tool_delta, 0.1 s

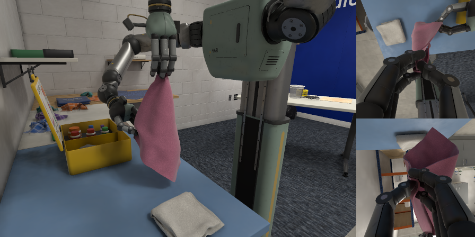R -136 227 634, 61 42 -68, 75 0 67, 0, tips 0 -8 145, 23 -3 143, 0 8 149, -23 -4 144. L -47 30 575, 1 100 0, -34 1 94, 1, tips 0 11 143, 23 8 143, 0 -7 149, -23 4 143. Base. Camera 412, 0 28 96, 100 -1 0

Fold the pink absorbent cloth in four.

R499501487501510501500t500516492i500500500m500484493r500497498 L502494503500500508499t500489495i500500500m500515494r500500501 B500500500
